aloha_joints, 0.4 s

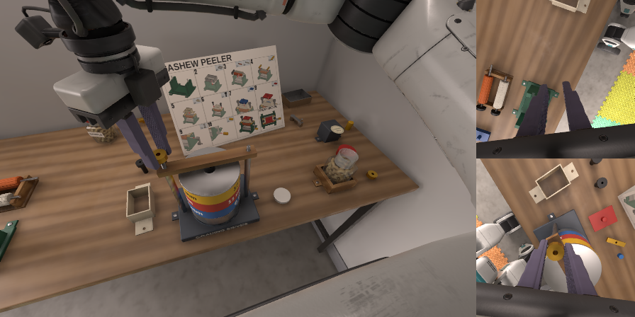R joints 110 3 -89 81 -70 95 -153, 416 51 246, 0 0 -100, 79 -61 0, 28. L joints 127 63 -103 93 108 -109 -30, 430 380 303, 0 0 -100, -88 -48 0, 25. Torso joints 341. Base. Head -17 49. Camera 145 -23 507, 63 -19 -75, -29 -96 0
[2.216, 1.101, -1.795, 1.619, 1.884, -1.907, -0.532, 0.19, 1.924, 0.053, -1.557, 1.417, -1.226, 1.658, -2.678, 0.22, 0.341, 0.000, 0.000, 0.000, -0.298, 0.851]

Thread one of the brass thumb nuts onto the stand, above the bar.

[2.216, 1.101, -1.795, 1.619, 1.884, -1.907, -0.531, 0.19, 1.901, 0.061, -1.572, 1.441, -1.246, 1.635, -2.668, 0.00, 0.341, 0.000, 0.000, 0.000, -0.298, 0.851]
